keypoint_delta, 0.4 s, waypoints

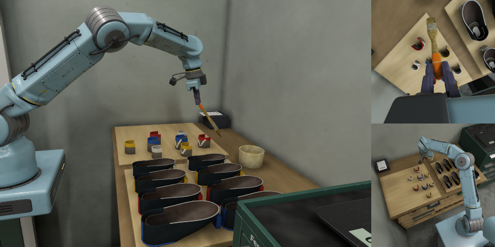R 55 186 972, 21 98 1, -17 5 -99, 16. Camera 416, 1 28 96, 100 -3 0

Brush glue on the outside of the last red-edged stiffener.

R573511426499500489517497520
